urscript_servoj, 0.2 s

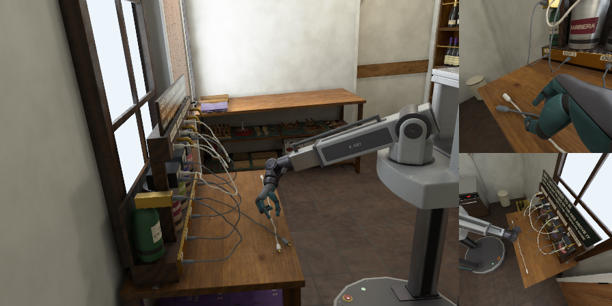R joints 27 66 98 57 -82 -56, 557 -57 66, -29 64 -71, 90 44 3, 11, tips 15 26 122, 15 67 122, 6 37 87, -8 32 78, -18 32 71. Torso joints 686. Base. Camera 686 1162 798, 2 -94 -34, -100 1 -8
servoj([0.4782, 1.1591, 0.098, 0.9975, -1.4249, -0.9693])
rq_move(225)
set_thumb([0.015, 0.026, 0.122])
set_index([0.015, 0.067, 0.122])
set_middle([0.006, 0.037, 0.087])
set_ring([-0.008, 0.032, 0.078])
set_little([-0.018, 0.032, 0.071])
set_torso([0.686])
set_base([0.000, 0.000, 0.0000])

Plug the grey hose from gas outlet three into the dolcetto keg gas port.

servoj([0.3987, 1.1661, 0.109, 0.9800, -1.4678, -0.9903])
rq_move(230)
set_thumb([0.015, 0.028, 0.122])
set_index([0.015, 0.068, 0.122])
set_base([0.000, 0.000, 0.0002])
